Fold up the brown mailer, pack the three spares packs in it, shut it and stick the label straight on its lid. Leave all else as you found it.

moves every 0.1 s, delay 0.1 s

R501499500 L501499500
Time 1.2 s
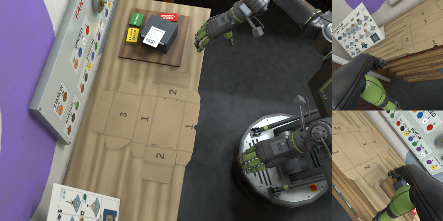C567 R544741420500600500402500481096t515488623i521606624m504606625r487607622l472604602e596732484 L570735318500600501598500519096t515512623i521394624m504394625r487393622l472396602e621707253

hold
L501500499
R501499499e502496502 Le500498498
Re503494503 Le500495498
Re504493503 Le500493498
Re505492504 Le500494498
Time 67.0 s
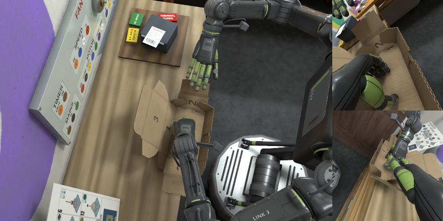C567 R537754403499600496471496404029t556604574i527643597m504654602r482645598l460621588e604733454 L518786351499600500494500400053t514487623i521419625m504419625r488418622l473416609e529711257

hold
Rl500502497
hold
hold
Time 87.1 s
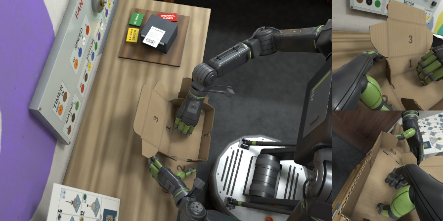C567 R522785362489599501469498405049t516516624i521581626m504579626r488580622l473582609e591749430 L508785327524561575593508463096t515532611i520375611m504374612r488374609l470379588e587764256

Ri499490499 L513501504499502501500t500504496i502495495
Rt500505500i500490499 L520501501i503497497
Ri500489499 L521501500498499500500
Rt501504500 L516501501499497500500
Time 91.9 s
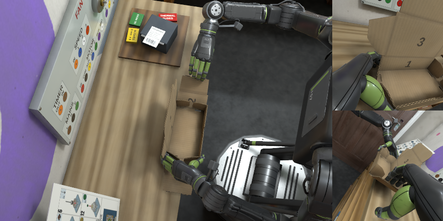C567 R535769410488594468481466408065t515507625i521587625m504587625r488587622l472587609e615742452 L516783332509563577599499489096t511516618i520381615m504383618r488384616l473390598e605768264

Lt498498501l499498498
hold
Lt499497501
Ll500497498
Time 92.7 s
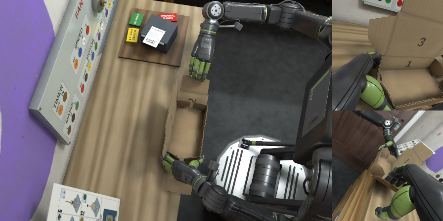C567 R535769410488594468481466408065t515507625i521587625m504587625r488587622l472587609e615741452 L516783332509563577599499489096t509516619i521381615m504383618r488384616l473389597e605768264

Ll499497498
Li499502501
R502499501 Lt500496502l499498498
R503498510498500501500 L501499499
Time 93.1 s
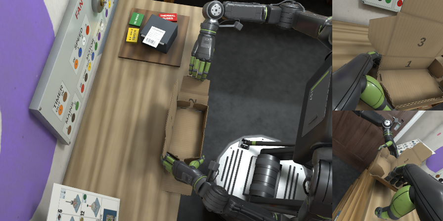C567 R535769410488594468481466408065t515507625i521587625m504587625r488587622l472587609e615741452 L516783332509563577599499489096t509515619i520381615m504383618r488384616l472388596e605768264

R505500518495500501500 Lt500495502m500501501
R504510516492500501500
R502519508491499502500
R500518498491499502500 Lt500496501
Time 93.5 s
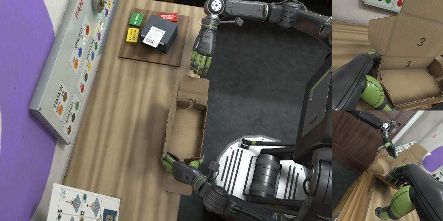C567 R536772416487591460482458411065t515507625i521587625m504587625r488587622l472587609e617743451 L516783332509563577599499489096t510515620i520381615m504382618r488384616l472388596e605768264

R498510489493500502500
R497500481
R497492476501500500500 Lm500502500
R496487470507500498500 Lt500497501i500503501
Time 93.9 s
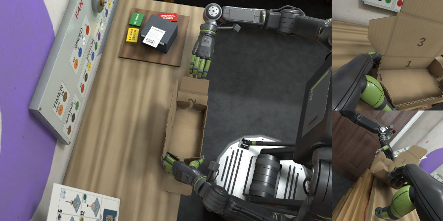C567 R535774410484587452483450415065t515507625i521587625m504586625r488587622l472587609e616746448 L516783332509563577599499489096t510514620i520381615m504383618r488384616l472388596e605768264

R495486466510500498500t500499500i500499500r500499500l500501500 Lt500497501i500503502
R495486465506500499500t500505500i500496500m500498500
R495488465500500500500t500513499i499492500m500496499r500497500l500499500 Li501503502
R495491467495500501500t501524497i499487499m500492499 Lt500497501i501503501
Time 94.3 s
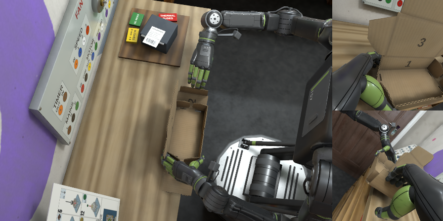C567 R533769397486591460483458411061t515509625i521584625m504586625r488586622l472588609e613747447 L516783332509563577599499489096t510515620i520382616m503383618r488384616l472388596e605768264

R495494469492500502500t501523496i500486499m500491499r500497500l500498500
R495501471490499502500t499491500i500504500m500501501
R495508473490499502500
R497514478493500502500t499484502i500509501 Li500501500
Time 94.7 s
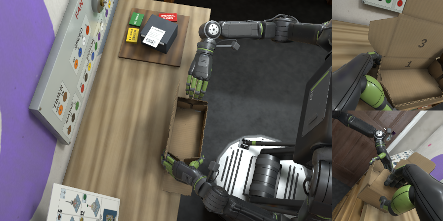C567 R530768384485585449484447417041t515522623i521577625m504580625r488583622l472585609e610752440 L516783332509563577599499489096t510514620i521383616m504383618r488384616l472388596e605768264

R498515482498500501500t500498500i500501500m500497500r500496500l500496500
R499511486503500499500t500502500i501499500 Li499500500
R499508490508501498500t500506500i500495500m500495500r500495500l500495500e494496502 Lm500501501
R499505492513501498500t500502500i500499500m500501500r499496500l500496500 Lt500498501
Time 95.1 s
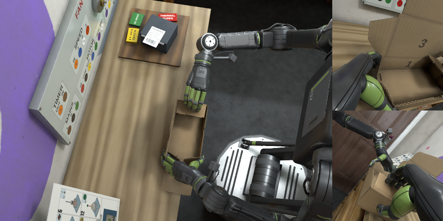C567 R529774377485584448484446417049t515515624i521579625m504579625r488579622l472581609e609754437 L516783332509563577599499489096t509514620i520382615m504383618r488384616l472388596e605768264

R500505493517500497500t501510499i500496500m500498500r499495500l500495500 Li500500501
R500507493521501495500t501511499i500495500m500497500r500495500l500496500 Li501500500
R500509494524502495500t500505500i500497500m500498500 Lt500498500
R500510495523501495500t500504500i500497500m500498500r500497500l500497500
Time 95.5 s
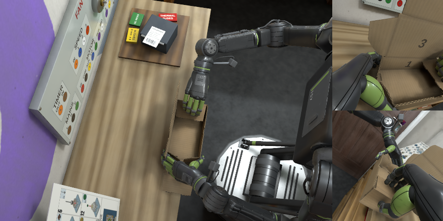C567 R529777375489596473481472406038t515522624i521574625m504576625r487573622l472576609e602749439 L516783332509563577599499489096t509514620i520382615m504383618r488384616l472388596e605768264

R500511497521501496500t500505500i500497500m500497500r500497500l500496500 Lt500499500
R500509499516501497500
R501507500511501498500t501505499i500497500m500497500r500497500l500497500
R502506502507500498500t501507499i500496500m500497500r500497500 Lm501502500
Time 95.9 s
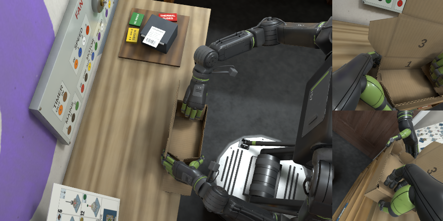C567 R528781375495600501478499402034t515524624i521572625m504573625r488570622l472572609e595746437 L516783332509563577599499489096t509514620i521382615m504383618r488384616l472388596e605768264

R502505503504500499500t501507499i500496500m500497500r500498499l500498500
R501504503502500500500t500508498i500495499m500497499r500498499l500498500
R502503503501500500500t500508499i500495499m500497500r500498499l500497500 Lm500501500
R502502503t500508499i500495499m500497500
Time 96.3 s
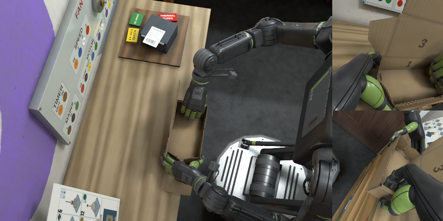C567 R529783376496600506478505403024t516529623i521568625m504569624r487567621l472569609e595745437 L516783332509563577599499489096t509514620i521382615m504383618r488384616l472388596e605768264

R502501503t500508499i500494499m500497500l500498500 Li499500500
R501501504t501509498i500492499m500495499r500498500l500498500
R501501505t501510497i500491498m500494499l500497500
Rt501512497i500490498r500497500 Lm499501500
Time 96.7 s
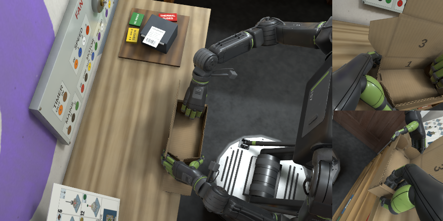C567 R529783377496600506478505403021t515532623i521567625m504568625r487567621l472566609e595745438 L516783332509563577599499489096t509514620i520382615m504383618r488384616l472388596e605768264

Rt501513496m500494498
Rt501515495i499489497m500494498r500497499
R502501502t501516495m500493498r501497499l501499500 Lm500499500
Rt501517495i499488497
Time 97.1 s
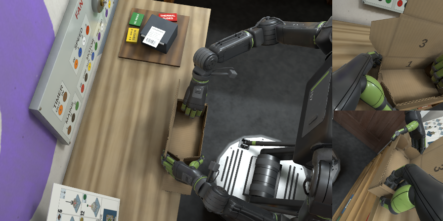C567 R529783377496600506478505403020t515532623i521566625m504567625r487566621l472564609e595745438 L516783332509563577599499489096t509514620i520381615m503384618r488384616l472388596e605768264

Rt501518494l500499500 Li501500500
R501501502t502520493i500487496m500492497 Lt499500500
Lt499500500
Rt502522492i500486496m501492497l500499500 Lt500500499
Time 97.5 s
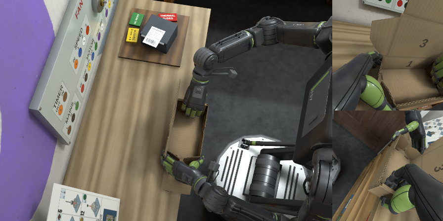C567 R529783377496600506478505403018t515532623i521565625m504566625r488565621l472563609e596745438 L516783332509563577599499489096t509514620i521381615m503383618r488384616l472388596e605768264

Lt501500500i500501501
Rt502522492i499487496m500493498r500498500
Rt502521491i499487496m500493498l500499500
Rt501521491i499487495m500493497l500498500 Lt500498501i500502501
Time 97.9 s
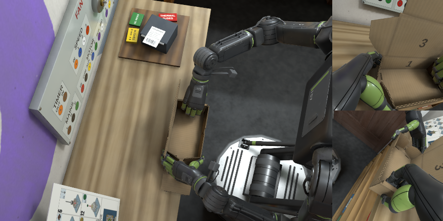C567 R529784378496600507478506403006t516540622i521560624m504561623r488563621l472562609e596745438 L516783332509563577599499489096t509515619i520380615m503382618r488384616l472388596e605768264

Rt502520491i500487495m500494498r500498500
Ri500486495 Lm501501501
Rt502522490i500485494m500493498r500498500l500499500
Rt502524489i499484494r500498499l500498500 Li500503501m501502501
Rt502523490i499485495
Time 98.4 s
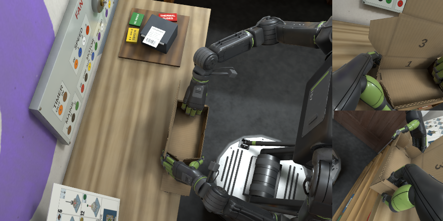C567 R529784378496600507478506403004t516540622i521559624m504559624r488561621l472560609e596745438 L516783331509563577599499489096t508515619i520380615m503382618r488384616l472388596e605768264

R500499500499500500500t501511496i499494498m500497499r500499500l501500500
R500499500498500500500t500499500i500501500m500501500r500501500l500501500 Lm501502501
R499499501497501501500t500498500i500503500m500503500r500503500l500503500 Lm501503501
R498499502496501501500t500496500i500505500m500505500r500506500l500506500
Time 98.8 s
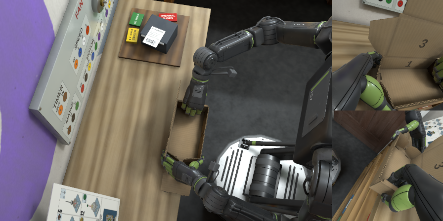C567 R529783378496600505478504403007t516538622i521560625m504560624r488561620l472560609e596745438 L516783331509563577599499489096t508515619i520381615m504382618r488384616l472388596e605768264

R498494502t500491500i500508500m500508500r500507501l500508500
R498486501t499488501m500506501r500506501l500509500 Lt500497500m501502500
R498475500i500504501 Lt500497501
R498468500t500498502i500500501m500500501r499499500l500501500
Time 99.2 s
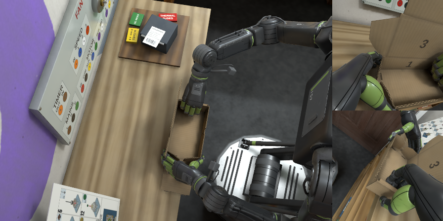C567 R528780378495600502477501403026t515527623i521568625m504568625r488569621l472570609e595744439 L516783332509563577599499489096t509514619i521382615m504384618r488384616l472388596e605768264

R498470502t500503500i500501500m501501500l500498500 Li499501501
R498478505t500501500i500499500m501499500r500499500l500498500 Lm500501500
R500487508499500499500t500503500i500497500m500499500r500499500
R502494511499499498500t501508498i500494499m500497499
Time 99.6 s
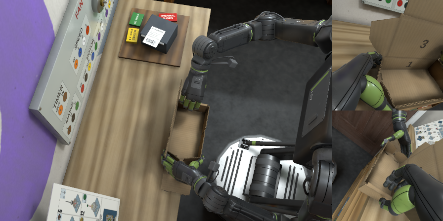C567 R527769380496600502477501403026t515527624i521568625m504568625r487567621l472569609e593740441 L516783332509563577599499489096t509514620i520382616m504384618r488384616l472388596e605768264

R503499509499498497500t500499500i500499500m500499500
R502502505t500497501 Lm499501501
R501506501m500500501
R501510500 Lm500500501
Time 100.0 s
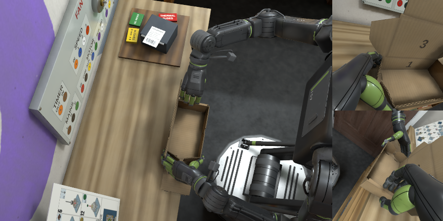C567 R527769383499600501479500402023t515528624i521566625m504567625r487567621l472569609e593740442 L516783332509563577599499489096t509514620i520382616m504384618r488384616l472388596e605768264

R502510500 Li500501500
R502510501
R502511502i500503501 Lm500501500
hold
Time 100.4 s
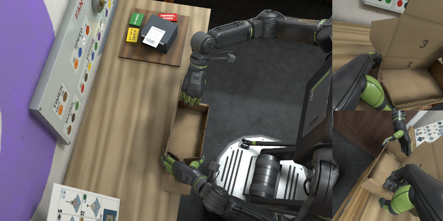C567 R527771382498600499479499402022t515527625i521564624m504565625r487567621l472569609e594741441 L517783332509563577599499489096t509514620i520382615m504383619r488384616l472388596e605768264

Li501501500
Ri500504502m500502501 Lt500499500
Ri500505502
Lm500500499
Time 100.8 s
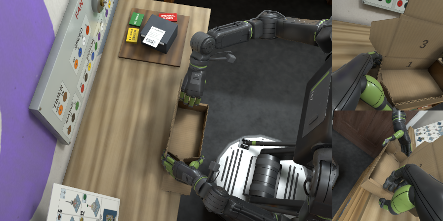C567 R527771382498600499479498402023t515527625i521564625m504566625r487567621l472569609e594741441 L517783332509563577599499489096t509513620i521382615m504384619r488384616l472388596e605768264

Ri500506502 Lt500500499i500500501
R503503501
R504494499t500498500i500508502m499504501r500502500l500502500 Lt500501499i500498499m500497499r500498499l500499499
R503490492502501500500t500497500i500509501m499505501r500503500l500503500 Lt503502498i500497498l500498499
R500488485501502502500i500501499m500503500 Lt501504499r500498499l500498499
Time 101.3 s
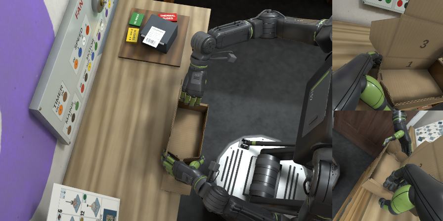C567 R528770382499600500479500402029t515526625i521571627m504569626r487568621l472570609e593740441 L516783332509563577599499489096t509514619i521381615m504382617r488383616l472387596e605768264

R494492472501505504500i500498499m501500500 L500498498t501504500i500502501m500499499
R488496459502509507500i500497499m501499499 L499497497t501507499i500502502m500499499r500496497l500495495
R489503463502508506500 L498498494t502508497i500501501m500498499r500496497
R494511477501504504500 L498499490501500501500t502507497i500499500l499497497
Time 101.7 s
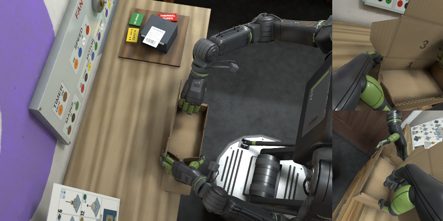C567 R524767369492600503470501405030t515524625i521570626m504570625r487570621l472572609e588742434 L516783331509563577599499489096t512520617i521381615m504380616r488380614l472384593e605767263

R499523490 L498500486502501504500t501505498
R501533496 L498500483503502506500t502503498
R502534499500500500500 L497498478500505508500
R501527500 L497495474496509509500i500499500e492489475
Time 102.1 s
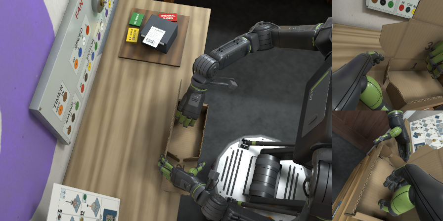C567 R523779365490599504468501405030t515524625i521569625m504570625r487570621l472572609e591747431 L514783324507561579599505487096t514526615i521380615m504379616r488378612l472383593e605764256

R501521500 L497486469486515513500e482483466
R501518500 L499478467474522519500e474474456
R501512500 L504478470472523522500e479472458
R502513502 L510488477477521521500e494476469
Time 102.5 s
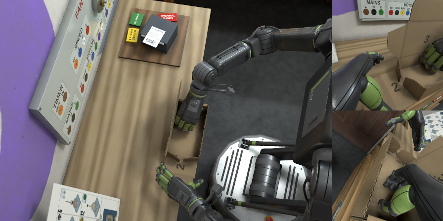C567 R523785364490599503468500405030t515523624i521567625m504570625r487570621l472572609e592749430 L513777310509581558589520459096t515526614i521379615m504379616r488378612l472383593e597755240

Ri500503501 L525503479483519520500e521480477
Rt500502500i500504501 L542515477487517519500e548480483
L555527471490515517500e567479490
Ri500505502 L559533465492514516500e573477499
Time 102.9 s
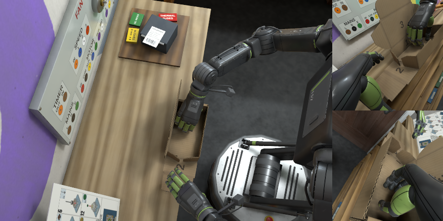C567 R523785364489599504468500405030t515523624i521567624m504570625r487570621l472572609e592749430 L526780298495593536566530431096t514526614i521379615m504379616r488378612l472383593e614746232

Rt501503500i501506502 L553534465494512514500e564479508
L541530469496509510500
Ri501507502 L525521479497505506500
R501513503t501504500i501507502 L510510491
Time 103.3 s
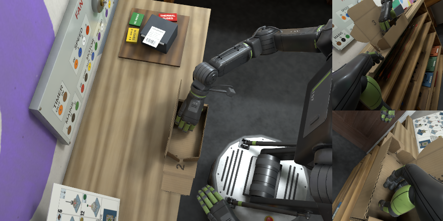C567 R523785364489599503468499405030t515523624i521567625m504570625r487570621l472572609e592749430 L547793283483594530549535420096t514526614i521379615m504379616r488378612l472383593e636739236

Ri501508502 L501503499499501500500
hold
hold
Ri501509501
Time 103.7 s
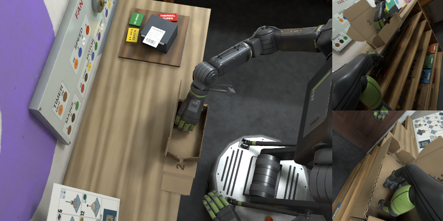C567 R523785364489599503468499405030t515524625i521567625m504570625r487570621l472572609e592749430 L548795282483594529547534419096t514526614i521379615m504379616r488378612l472383593e636739236

Rt501504499
Ri501509502
Ri501509502
L497500501
Ri501510502
L498500501
